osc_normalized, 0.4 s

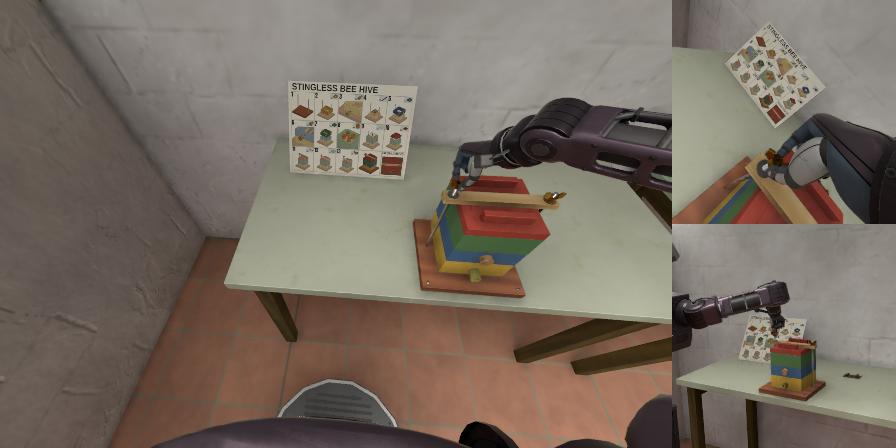R 541 -219 269, -1 2 -100, 97 26 0, 6, tips 14 25 105, 13 51 106, 5 37 57, -8 35 50, -18 34 46. Base. Camera 125 3 643, 60 5 -80, 8 -100 0

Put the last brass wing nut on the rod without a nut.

[0.002, 0.003, -0.011, 0.000, 0.000, 0.000, 1.00, 0.000, 0.000, 0.000, 0.000, 0.000, 0.000, 0.000, 0.000, 0.000, 0.000, 0.000, 0.000, 0.000, 0.000, 0.000, 0.000, 0.000, 0.000]
